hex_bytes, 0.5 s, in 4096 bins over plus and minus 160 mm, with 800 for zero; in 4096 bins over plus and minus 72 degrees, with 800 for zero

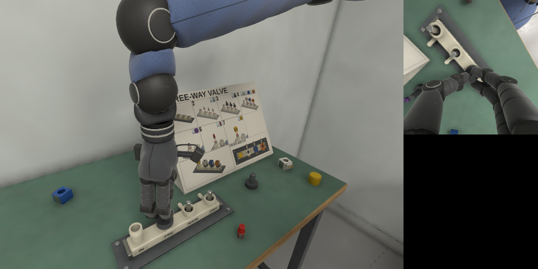R -77 352 337, 0 100 0, -14 0 -99, 1, tips 0 -13 176, 15 10 177, -15 11 177. Base. Camera 439, 1 45 89, 100 -2 0

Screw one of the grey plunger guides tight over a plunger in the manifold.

83481D8058027FEDC5FFF800800800800800800800800800800800800
